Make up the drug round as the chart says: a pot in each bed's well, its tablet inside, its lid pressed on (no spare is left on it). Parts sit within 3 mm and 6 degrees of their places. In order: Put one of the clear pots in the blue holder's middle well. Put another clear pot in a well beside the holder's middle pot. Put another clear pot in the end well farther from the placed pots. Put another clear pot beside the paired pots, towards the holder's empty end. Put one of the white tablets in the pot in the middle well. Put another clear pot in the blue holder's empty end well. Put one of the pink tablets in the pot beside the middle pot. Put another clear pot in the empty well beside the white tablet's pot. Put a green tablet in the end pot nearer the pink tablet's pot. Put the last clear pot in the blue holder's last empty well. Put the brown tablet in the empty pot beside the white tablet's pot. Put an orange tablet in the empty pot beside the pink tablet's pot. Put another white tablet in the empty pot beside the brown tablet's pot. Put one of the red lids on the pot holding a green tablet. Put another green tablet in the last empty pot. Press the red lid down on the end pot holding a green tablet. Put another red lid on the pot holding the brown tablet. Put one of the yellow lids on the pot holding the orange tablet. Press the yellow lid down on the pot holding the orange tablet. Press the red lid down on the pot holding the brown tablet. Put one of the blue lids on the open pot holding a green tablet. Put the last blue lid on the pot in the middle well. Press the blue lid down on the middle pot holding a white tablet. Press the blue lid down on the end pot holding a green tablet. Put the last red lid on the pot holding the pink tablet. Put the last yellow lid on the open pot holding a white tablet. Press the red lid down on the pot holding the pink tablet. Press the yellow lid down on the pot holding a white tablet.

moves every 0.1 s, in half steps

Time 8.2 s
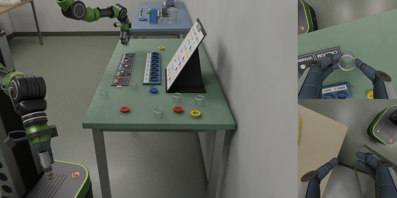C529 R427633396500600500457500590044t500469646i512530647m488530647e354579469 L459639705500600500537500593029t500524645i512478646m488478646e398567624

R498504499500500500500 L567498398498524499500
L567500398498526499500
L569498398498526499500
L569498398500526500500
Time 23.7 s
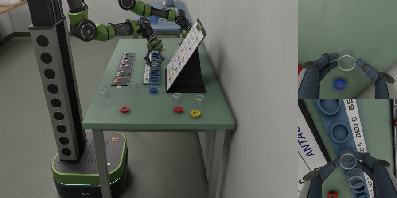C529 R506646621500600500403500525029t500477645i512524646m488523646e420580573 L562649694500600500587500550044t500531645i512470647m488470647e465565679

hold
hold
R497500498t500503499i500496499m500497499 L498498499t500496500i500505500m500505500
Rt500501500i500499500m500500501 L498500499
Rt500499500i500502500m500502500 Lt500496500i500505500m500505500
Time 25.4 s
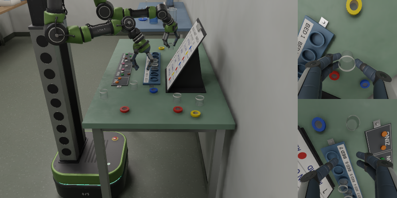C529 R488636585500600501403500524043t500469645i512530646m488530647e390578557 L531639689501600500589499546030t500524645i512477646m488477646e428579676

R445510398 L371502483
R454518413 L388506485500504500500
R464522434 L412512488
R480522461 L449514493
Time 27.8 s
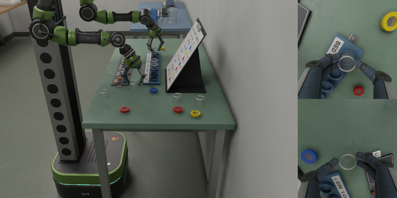C529 R478649567500600500403500525043t500469645i512530646m488530647e378575561 L508646687500600501590500544030t500525645i512477647m488477647e406580675

Lt500504502i500496501m500497501
Lt500520505i500479504m500482504
Lt500539504i500470505m500467505
Lt500541499i500456498m500459500
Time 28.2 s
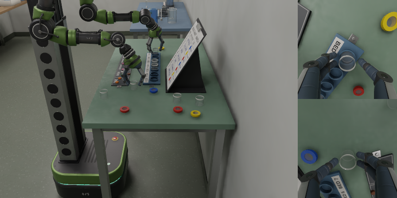C529 R478649567500600500403500525043t500469645i512530646m488530647e377575561 L508646687500600501590500544066t500544650i512460651m488461651e406580675

Li500467496m500469497
Lt500516496i500479495m500479495
Lt500508498
Lm500495498
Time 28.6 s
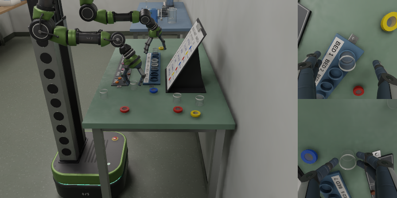C529 R478649567500600500403500525043t500469645i512530646m488530647e377575561 L508646687500600501590500544126t500574646i512427647m488428648e406580675

Rt500504500i500496500m500496500 L498494499t500496500i500503500m500502499
Ri500495500m500495500 L495470497498502499500t500488500i500512500m500511500
R497502501t500504500m500495500 L489446488m500511500
Rt500504500i500495500m500495500 L465444466501506498500t500490499i500510499m500511499
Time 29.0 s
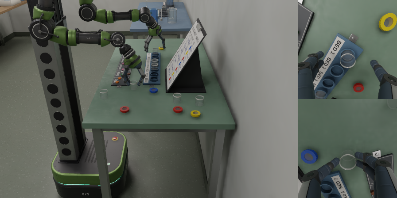C529 R478649567500600500403500525036t500473645i512526646m488525647e377575561 L507642687500600500590500543111t500565646i512437647m488436647e405580675

Rt500504500i500495500m500495500 L442460439501510498500t500490499i500510499m500510499
Rt500499500m500499500 L422480421501514498500t500489500i500511500m500511500
R499494502t500502500i500499500m500498500 L417488415501514498500t500488500i500512500m500512500
R507468512t500505499i500497499m500496499 L415494414501514498500t500488498i500513497m500512498
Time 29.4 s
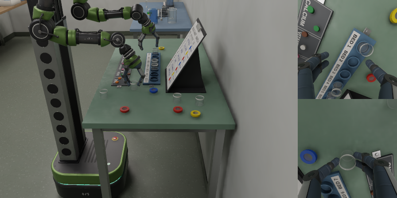C529 R478649567500600500403500525033t500473645i512523647m488524647e377575561 L496636674502600501593498537086t500552646i512449647m488449647e393578678

R519440526t500509498i500496499m500495499 L417498415499514497500t500488494i500512493m500512494
R539440554499500502500t500506498 L417502415499514497500t500487487i500513486m500513487
R559460581t500506498m500494498 L417504415499512497500t500487486i500512487m500512486
R572482602i500495499 L418508416498512499500t500489490i500511491m500511490
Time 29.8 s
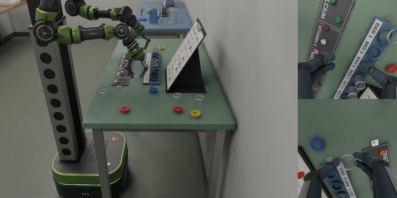C529 R484640575500600500403500524031t500475645i512523647m488523647e384577558 L481636659504600502596496529051t500535634i512467634m488467635e384575689

R580494609500500500500 L421516416498514499500t500489495i500510496m500510495
R579498610 L423530420498514499500t500490498i500510499m500510499
R576500607 L427542424499514497500t500493500i500505500m500505500
R566504593 L443552444500512500500t500497499i500502500m500502500
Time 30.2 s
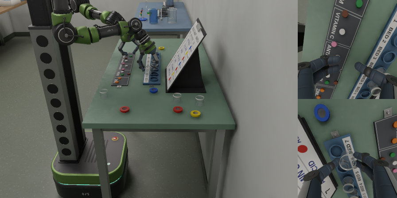C529 R498640594500600499403500525031t500475645i512523647m488523647e404580562 L467641644506600502598494521029t500523629i512478631m488477631e389573702

R552510574 L462554463500508500500t500497500i500503500m500503500
R531514544t500507499 L481544481t500495500i500505500m500505500
R511514519 L491530492m500505500
R501510503 Lt500499499i500501499m500501499
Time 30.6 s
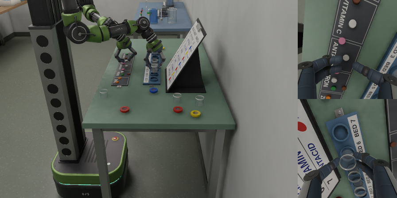C529 R506642605499600499403500525031t500475645i512523647m488523647e414580567 L463649640506600502598494517020t500519629i512482631m488481631e394574704

R497504498i500495498 Lt500496498i500503499m500503499
L498500499500502500500t500499500i500501500m500501500
Lt500500501
hold
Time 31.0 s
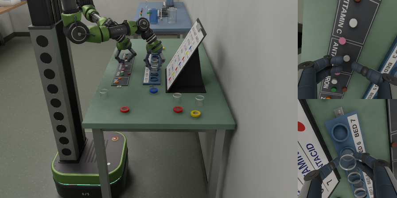C529 R505643604500600500403500524031t500475645i512523646m488523647e413580567 L462649640506600501598494517017t500517629i512483630m488483630e393574704

L498502499
R497500498 L499518497
R496504495 L499534494498500499500
R496510495 L498534496
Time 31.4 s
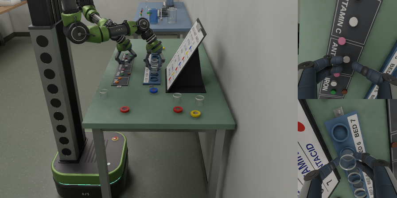C529 R505643604500600500403500524031t500475645i512523646m488523647e413580567 L463652639506600501598494517018t500518629i512483630m488483630e394574703

R498516496 L498524499
R498516499
R498512499501500498500
R497510498t500508498i500495499m500493499 L498500499
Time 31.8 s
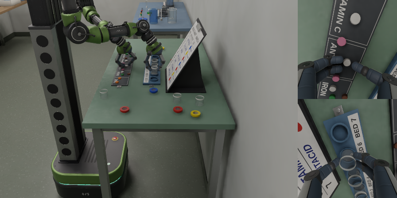C529 R505645604500600500403500525030t500475645i512522646m488523646e413580567 L463655639506600501598494517018t500518629i512483630m488483630e394574703

Rt500507498m500494499
Rt500506498i500496499m500495499
hold
hold
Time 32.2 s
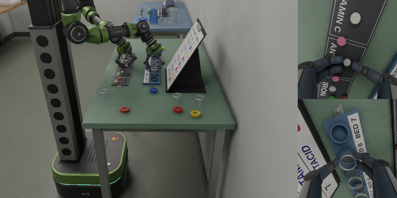C529 R505646604500600500403500525030t500476645i512523646m488523647e413580567 L463656639506600501598494517018t500518629i512483630m488483630e394574703

Rt500503499i500498499m500497499 L498500499t500495500i500505500m500505500
R498500499t500500501i500499500m500499500 L498502499
Rt500499500i500502500m500501500 Lt500495500i500505500m500505500
R498496499t500498500i500503500m500503500 Lt500495500i500505500m500505500
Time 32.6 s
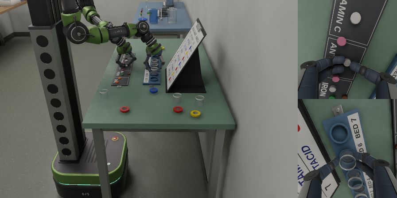C529 R505646604500600500403500525033t500474646i512523646m488524647e413580567 L463656639506600501598494517009t500513629i512487630m488487630e395574703

R499470494t500497500i500504500m500504500 Lt500495500i500505500m500505500
R499444483500502500500t500495500i500505500m500506500 Lt500501500i500499500m500502500
R500442448500506500500t500496500m500504500 Lt500499499i500501499m500501499
R500460412500510500500 Lt500497498i500502498m500502498
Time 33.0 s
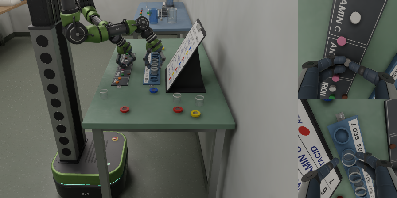C529 R505639601500600500403500526042t500470646i512528646m488529647e411580566 L463656639506600501598494517006t500512629i512488631m488489631e395574703

R502480387500514500500 Lt500496498i500504498m500503498
R504490379500514500500i500501500 L498498499i500503499m500502499
R508494377500514500500 L498484499i500504498m500503498
R510498378498514499500 L502466501
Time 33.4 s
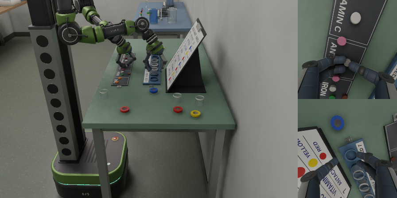C529 R506636580500600501406500534044t500469645i512530646m488530647e406580564 L463655639506600501598494517005t500511629i512489631m488489631e394574703

R514498378498516499500 L516442501
R519498379497516501500 L534426498
R525498380497514501500 L565428495
R531498382498514499500 L594444494
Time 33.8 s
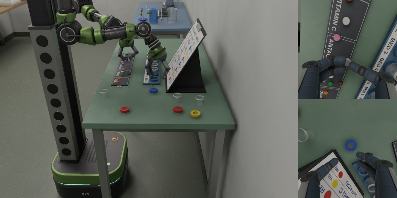C529 R510636558500600500409500542044t500469645i512530646m488530647e408580565 L468644639506600501598494517005t500511629i512489630m488490630e393575700

R541502386498514499500 L614466493
R553502389498514499500 L623482494
R569506404500514500500 L625494495500498500500t500495497
R580508421500514500500 L622500496m500503499
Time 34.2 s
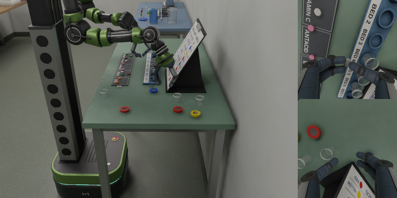C529 R519637539500600501413500550044t500469645i512530646m488530647e419580563 L489640638506600501598494517005t500511629i512489630m488490630e400579686

R579512448498512499500 L606504497t500494496i500504498
R564518470498510499500 L583508497501500498500
R538518489 L548510500
R516514498 L519512500t500494497
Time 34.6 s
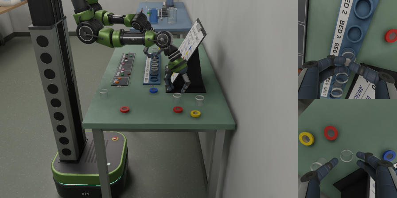C529 R531640531500600501417499556044t500469645i512530646m488530647e432578560 L506641637505600501598495517005t500511629i512489631m488489631e411580677

R501508503
L497504501
hold
hold
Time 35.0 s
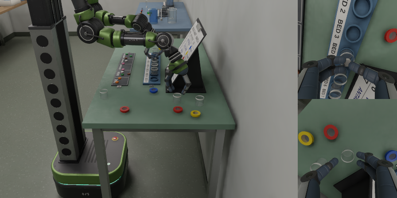C529 R531641531500600500417500556044t500469645i512530646m488530647e433578560 L506642637506600501598494517005t500511629i512489631m488489631e411580677

hold
hold
hold
hold
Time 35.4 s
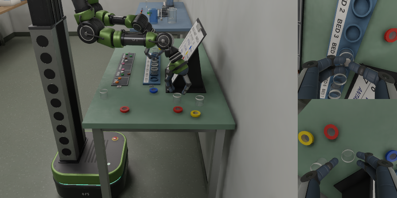C529 R532642531500600500417500556044t500469645i512530646m488530647e433578560 L507642637506600501598494517005t500511629i512489631m488489631e411580677

hold
R499498502
R499498502
hold
hold
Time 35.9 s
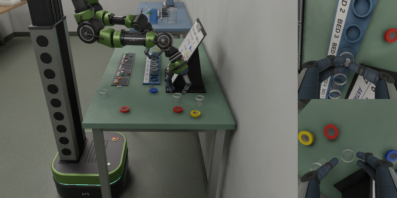C529 R532642531500600500417500556044t500469645i512530646m488530647e433578560 L507642637506600501598494517005t500511629i512489631m488489631e411580677

R497518501 L496504500
R498538499499500502500 L494506501
R498542499 L494506501
R498532499
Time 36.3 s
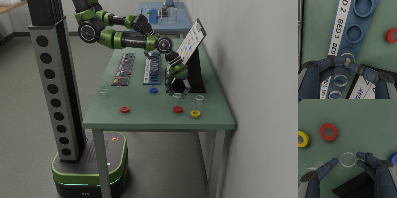C529 R532647531499600500417499556044t500469645i512530646m488530647e434577560 L506643637506600501598494517005t500511629i512489631m488489631e411580677

R497516501
R499506502
hold
hold
hold
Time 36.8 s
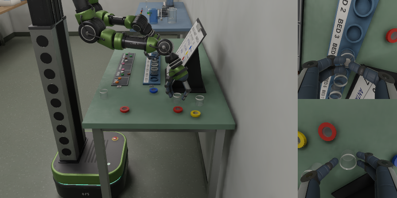C529 R532649531499600500417500556044t500469645i512530646m488530647e434577559 L506643637506600501598494517005t500511629i512489631m488489631e411580677

Rt500505500i500495500m500494500 L499502502t500497498i500502499m500502499
R497500501 Lt500501500i500501500m500501500
Rt500505500 Lt500502500i500498500m500498500
R497500501t500505500i500495500m500494500 L494496498t500503500i500497500m500497500
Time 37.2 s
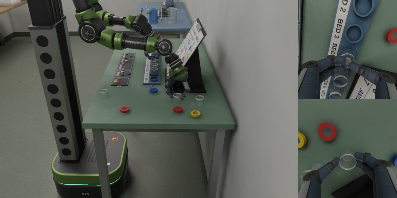C529 R532649531499600500417500556034t500474646i512525646m488525647e434577560 L506644637506600501598494517007t500512629i512488631m488489631e411580677

Rt500505500i500495500m500494500 L474484495t500506500i500494500m500494500
R497494501500502500500t500499500m500499500 L450474489m500495500
R494474501501510498500t500503499i500499500m500497499 L420474484i500497500
R488450504501520498500t500507498i500497499m500495498 L399482480
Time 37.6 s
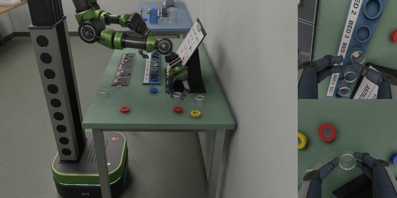C529 R531647531500600500419500558032t500474646i512523647m488523647e434577560 L497640635506600501598494517017t500518629i512483631m488484631e407580680

R472442513499530497500t500511497i500495499m500493498 L388490478
R458446528500536500500i500494498m500493498 L384496477
R447462552500540500500m500492498 L384504477
R446472572500540500500i500493498 L387510477
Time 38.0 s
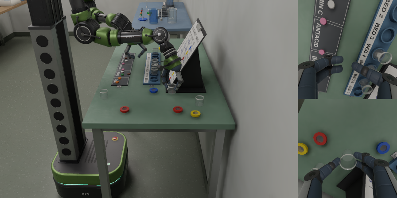C529 R524638537501600500434500575030t500476645i512523646m488523647e428579562 L476640631507600501598493517017t500518629i512483631m488483631e400578691

R445486593500534500500 L393524478
R446492606499522502500 L402538479
R448498614499504502500 L424550484
R452500614500486500500 L452554490
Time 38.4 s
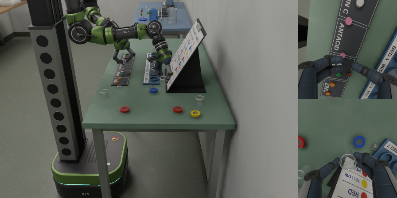C529 R515637556501600499442501582030t500476645i512523646m488523647e419580565 L460647627507600501598493517017t500518629i512483631m488483631e402577699

R460500605502470501500 L477544495
R467500591502462501500 L492528497
R473500575502458501500 L498514499
R478500564502458501500
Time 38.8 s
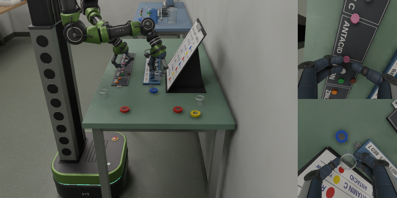C529 R510637572500600499425501567030t500476645i512523646m488523647e413580565 L459652627506600501598494517017t500518629i512483631m488483631e403577699

R479502558502458501500
R484502554500458500500
R484506551500458500500
R484508547500458500500
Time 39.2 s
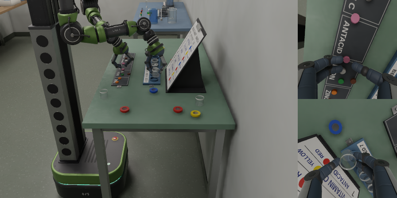C529 R507638582500600499411501545030t500476645i512523646m488523647e409580565 L459652627506600501598494517017t500518629i512483631m488483631e403577699

R486514543501458498500
R488520537501460498500
R492522523500474500500
R495518511502488501500
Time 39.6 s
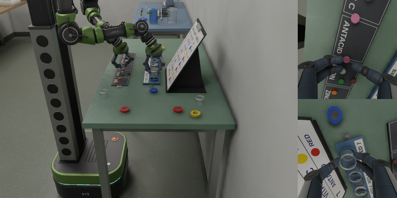C529 R505641587500600499403501525030t500476645i512523646m488523647e407580564 L459652627506600501598494517017t500518629i512483631m488483631e403577699

R498510503
hold
hold
hold
R497508501 L498510499
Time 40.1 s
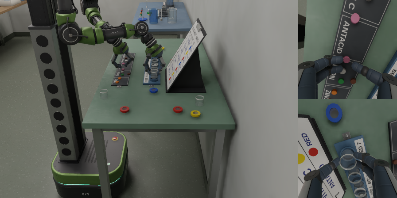C529 R505642588500600500403500525030t500476645i512523646m488523647e407580564 L459652627506600501598494517017t500518629i512483631m488483631e403577699

R496518500 L497520498
R497520501 L497522498
R498516499 L498516499
hold
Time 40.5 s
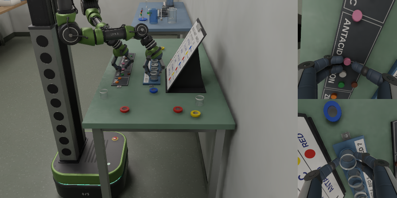C529 R505645588500600500403500525030t500476645i512523646m488523647e407580564 L459655626506600501598494517017t500518629i512483631m488483631e403577698

L499502502501500498500
R497500501
hold
hold
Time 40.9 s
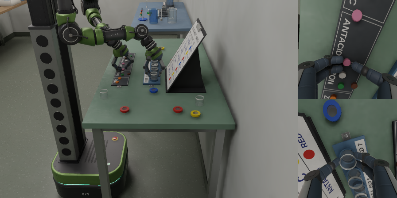C529 R505646588500600500403500525030t500476645i512523646m488523647e407580564 L459655627506600501598493517017t500518629i512483631m488483631e403577698

Rt500506498i500495498m500494498 L497502501t500496500i500504500m500504500
R498500499t500502500i500498500m500498500 Lt500495500i500505500m500505500
Rt500499500i500501500m500501500 Li500505500m500505500
R498496499t500498500i500502500m500502500 Lt500495500i500505500m500505500
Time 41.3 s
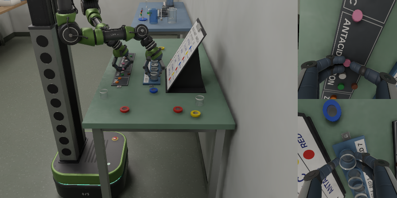C529 R505646588500600500403500525033t500474646i512524647m488524647e407580564 L459656627506600501598493517008t500513629i512488631m488488631e403577698

R498468492t500497500i500504500m500504500 L498500499t500495500i500505500m500505500
R499442476500502500500t500496500i500505500m500504500 Lt500500501i500502500m500502500
R502440437500506500500t500496500m500505500 Lt500499499i500501499m500501499
R506460399500508500500i500503500 Lt500497497i500503497m500503497
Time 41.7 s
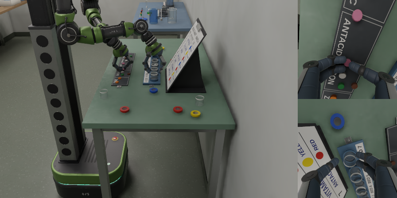C529 R505638581500600500404500527042t500470646i512529647m488529647e405580563 L459656627507600501598493517005t500512629i512489631m488489631e404577698

R512482374500510500500
R520492370500510500500t500499500 L497498501t500495498i500504498m500504498
R530496369498512499500 L500484500t500495498
R539496373498512499500 L503464499498500499500
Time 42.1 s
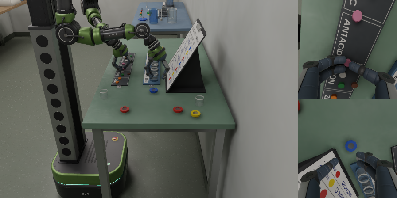C529 R509637558500600501406500533044t500469646i512530647m488530647e406580565 L459654627507600501598493517005t500512629i512489631m488489631e403577698

R553498377498512499500 L521440497
R567498386498512499500 L542424494
R582498396498510499500 L576428490500500500500
R591498407497510501500 L603444488
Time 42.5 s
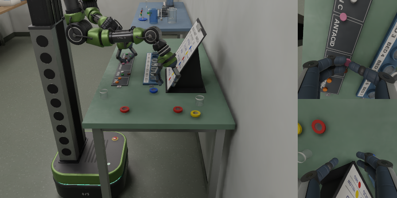C529 R522636538500600501408500539044t500469646i512530647m488530647e419580563 L468642625506600500598494517005t500512629i512489631m488489631e402577696

R604498420498510499500 L621468486
R614500434498512499500 L630484484500500500500
R621502452498512499500 L630494484
R623504468500512500500 L627500484
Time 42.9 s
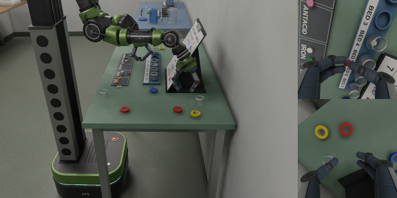C529 R543637526500600500411500546044t500469646i512530647m488530647e441575557 L491640622506600500598494517005t500512629i512489631m488489631e408580682

R607510481498510499500 L610504488
R584516492498508499500 L586508492
R547520497 L551512495
R519516500 L520512499
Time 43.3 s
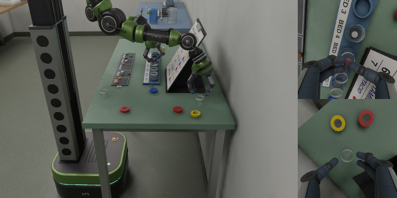C529 R557641524499600500413500550044t500469646i512530647m488530647e459566553 L506642621506600501598494517005t500512629i512489631m488489631e418580672

L502508501
hold
L497500501
R499500502
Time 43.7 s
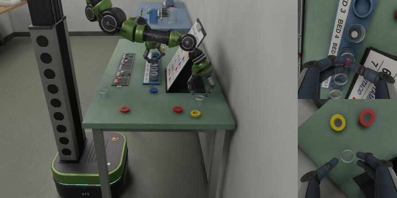C529 R557641524500600500413500550044t500469646i512530647m488530647e460565553 L506642621506600501598494517005t500512629i512489631m488490631e418580672

R499500502
hold
hold
R497518501 L496502502
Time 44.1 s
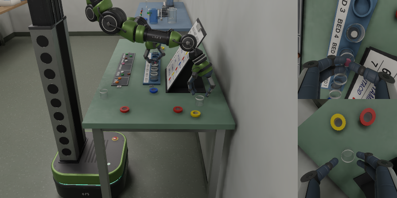C529 R557642524500600500413500550044t500469646i512530647m488530647e460565553 L506642621506600501598494517005t500512629i512489631m488490631e418580672

R497536501501500498500 L496506502502500501500
R500542500
R500530500
R500516500500500500500
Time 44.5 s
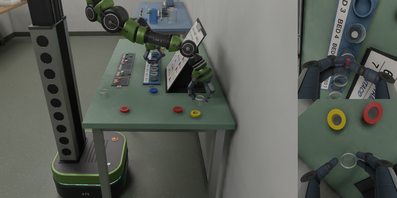C529 R557648524501600500413500550044t500469646i512530647m488530647e462564552 L506643621506600501598494517005t500512629i512489631m488490631e418580672

L499500502t500494496
hold
hold
hold
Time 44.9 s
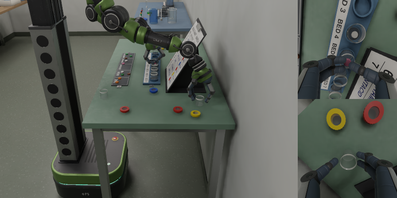C529 R557649524500600500413500550044t500469646i512530647m488530647e463563552 L506643621506600501598494517005t500511629i512489631m488489631e418580671

Rt500504500i500496500m500495499 L497500501t500496498i500503499m500503499
R499500502t500505500i500495500m500494499 L497502501t500499499i500501499m500501499
Rt500505500i500495500 Lt500501500i500499500m500499500
Rt500505500i500495500m500495500 L497498505500498500500t500503500i500498500m500498500
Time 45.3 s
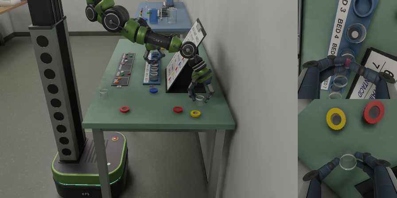C529 R557649524500600500413500550034t500474645i512525647m488525646e463563552 L506644621506600501598494517006t500512629i512489631m488489631e418580671

Rt500505500i500495500m500496500 L485486524498488499500t500504500i500496500m500496500
R496492502t500501500i500495500m500496500 L470474547498478499500t500505500i500494500m500494500
R492462502t500502499i500498499m500499499 L453474569498468499500
R483430501500498500500t500506498i500497499m500497499 L444482583500460500500i500497500m500497500
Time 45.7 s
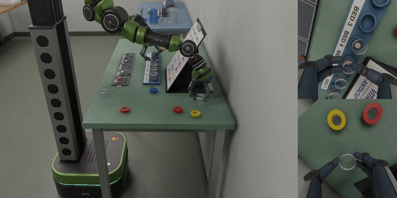C529 R557646524500600500413500550031t500475646i512523647m488523646e462564552 L500640629506600501595494531016t500517629i512483631m488484631e413581676

R458410502500496500500t500510497i500495498m500495499 L440490590500458500500t500501501
R431408503500494500500i500494498 L439494591502456501500
R404426509500494500500i500493498m500493498 L439496591502458501500
R387446520500494500500 L440498592502458501500
